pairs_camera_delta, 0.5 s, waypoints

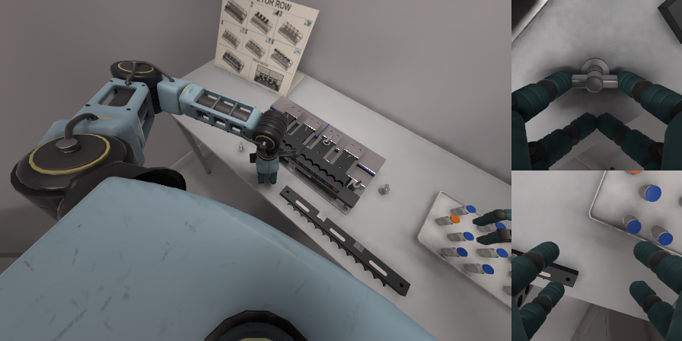R 485 130 330, 0 44 90, 94 30 -15, 56, tips 19 -36 131, 19 36 131, -19 36 131, -19 -36 131. L 32 10 576, 0 44 90, 8 90 -44, 31, tips 19 22 131, 19 -25 131, -19 -7 126, -19 7 127. Base. Camera 549, 0 -44 -90

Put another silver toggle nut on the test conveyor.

R: position x=+0 y=+0 z=+0 rotation rx=-0.1 ry=+0.0 rz=+0.0 grip=+1 thumb thumb_x=+0 thumb_y=+0 thumb_z=+0 index index_x=+0 index_y=+1 index_z=+0 middle middle_x=+0 middle_y=+0 middle_z=+0 ring ring_x=+0 ring_y=-1 ring_z=+0 | L: position x=+10 y=-45 z=-46 rotation rx=-0.1 ry=-12.3 rz=-25.0 grip=-15 thumb thumb_x=+0 thumb_y=-6 thumb_z=-2 index index_x=+0 index_y=+10 index_z=-3 middle middle_x=+0 middle_y=-5 middle_z=+2 ring ring_x=+0 ring_y=+6 ring_z=+2 | base forward=+0 left=+0 turn_left=+0.0
